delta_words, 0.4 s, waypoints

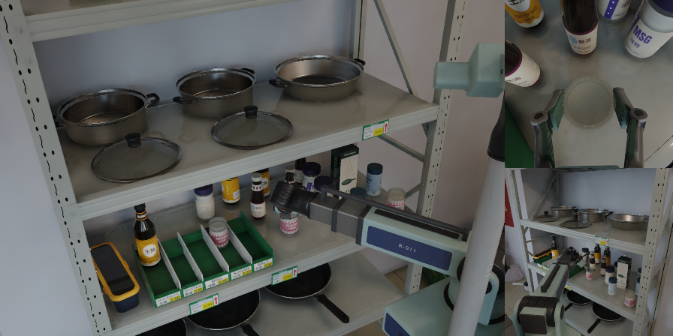R 80 993 1376, 11 74 66, 99 0 -17, 61. Base. Camera 1075, -2 51 86, 100 5 0

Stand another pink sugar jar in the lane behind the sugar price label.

R left 1 up 11 tipaway 0 close 10
